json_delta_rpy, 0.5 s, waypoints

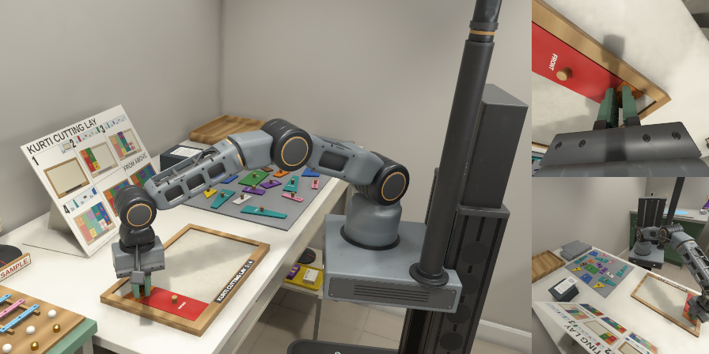R 569 343 37, -1 0 -100, 86 50 -1, 10. Base. Camera 255 1140 651, 7 -92 -39, -99 -10 5

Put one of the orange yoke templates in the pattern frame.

{"arm": {"position": {"x": 0.0, "y": 0.2, "z": -2.1}, "grip": 0.27}}
